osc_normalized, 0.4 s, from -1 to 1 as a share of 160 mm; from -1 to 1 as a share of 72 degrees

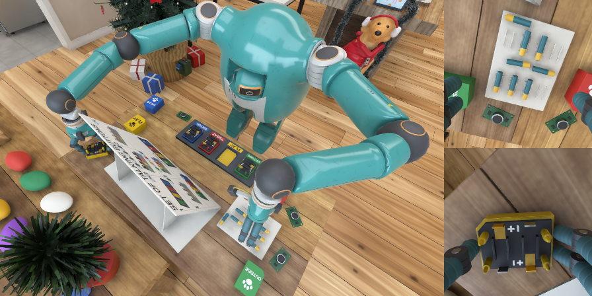R 639 -333 23, 0 1 -100, -81 58 0, 74, tips 0 -48 145, 12 43 147, -12 43 147. L 533 297 131, 0 0 -100, -98 -22 0, 113, tips 0 65 146, 12 -64 147, -12 -65 147. Base. Camera 741 319 711, -48 -32 -82, -60 80 4

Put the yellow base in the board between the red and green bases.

[-0.117, -0.029, 0.151, 0.000, 0.000, -0.073, 0.11, 0.000, 0.095, -0.006, 0.000, -0.076, -0.006, 0.000, -0.076, -0.006, 0.000, 0.000, 0.000, 0.000, 0.000, 0.000, -0.29, 0.000, -0.062, -0.002, 0.000, 0.112, -0.008, 0.000, 0.107, -0.001, 0.000, 0.000, 0.000]
